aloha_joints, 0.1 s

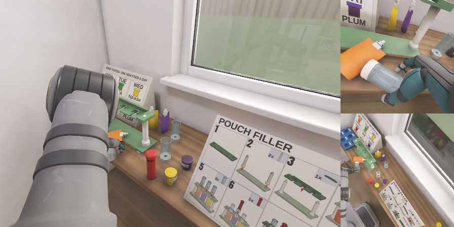R joints -48 64 21 77 -79 44 154, 384 467 28, 4 43 -90, 88 -45 -17, 60, tips 12 3 105, 18 75 105, 3 75 105. Torso joints 549. Base. Camera 109 -46 532, 69 51 -51, 61 -79 4
[-0.844, 1.120, 0.366, 1.351, -1.376, 0.762, 2.687, 0.74, 0.012, 0.003, 0.105, 0.018, 0.075, 0.105, 0.003, 0.075, 0.105, 0.549, 0.000, 0.000, 0.000]

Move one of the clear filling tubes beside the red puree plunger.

[-0.847, 1.127, 0.363, 1.345, -1.379, 0.759, 2.691, 0.74, 0.012, 0.002, 0.105, 0.018, 0.075, 0.105, 0.003, 0.076, 0.105, 0.549, 0.000, 0.000, 0.000]
